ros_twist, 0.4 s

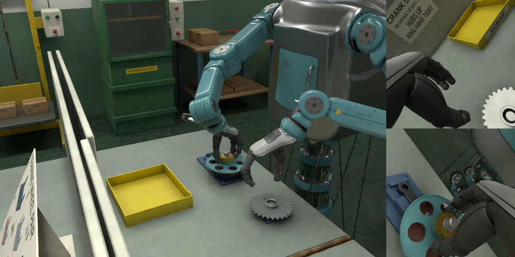R 395 22 74, 1 0 -100, -96 -30 -1, 52, tips 15 13 124, 21 80 125, 4 80 125. L 424 284 143, 0 0 -100, -97 26 0, 52, tips 15 -13 124, 21 -80 126, 4 -81 125. Base. Camera 880 951 624, -34 -85 -39, -92 39 -3

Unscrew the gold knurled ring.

right_twist: {linear: {x: -0.002, y: 0.000, z: -0.002}, angular: {x: 0.00, y: 0.00, z: -2.08}}
right_gripper: {position: 0.052}
right_thumb: {thumb_x: 0.000, thumb_y: 0.000, thumb_z: 0.000}
right_index: {index_x: 0.000, index_y: 0.000, index_z: 0.000}
right_middle: {middle_x: 0.002, middle_y: 0.002, middle_z: 0.003}
left_twist: {linear: {x: 0.000, y: 0.000, z: 0.000}, angular: {x: 0.00, y: 0.00, z: 0.00}}
left_gripper: {position: 0.053}
left_thumb: {thumb_x: 0.000, thumb_y: 0.000, thumb_z: 0.000}
left_index: {index_x: 0.000, index_y: 0.000, index_z: 0.000}
left_middle: {middle_x: 0.000, middle_y: 0.000, middle_z: 0.000}
cmd_vel: {linear: {x: 0.000, y: 0.000}, angular: {z: 0.000}}
